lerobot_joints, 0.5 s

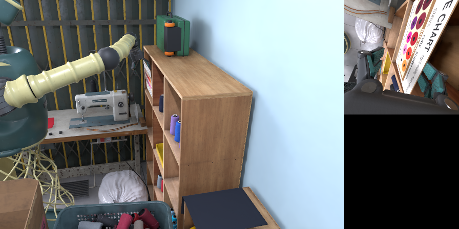R joints 105 -15 87 64 88 85 -15, 748 420 555, 33 3 -94, 94 8 33, 90. Torso joints 726. Base. Camera 614 -1480 1108, 16 89 -42, 99 -17 2
{"j1.pos": 105.5, "j2.pos": -15.2, "j3.pos": 87.2, "j4.pos": 63.9, "j5.pos": 87.9, "j6.pos": 85.3, "j7.pos": -15.2, "grip.pos": 80, "t1.pos": 726.3, "forward.pos": 0.0, "left.pos": 0.0, "turn_left.pos": 0.0}

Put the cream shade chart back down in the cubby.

{"j1.pos": 105.3, "j2.pos": -15.2, "j3.pos": 87.6, "j4.pos": 63.7, "j5.pos": 88.7, "j6.pos": 85.8, "j7.pos": -15.5, "grip.pos": 45, "t1.pos": 726.3, "forward.pos": 0.0, "left.pos": 0.0, "turn_left.pos": 0.0}
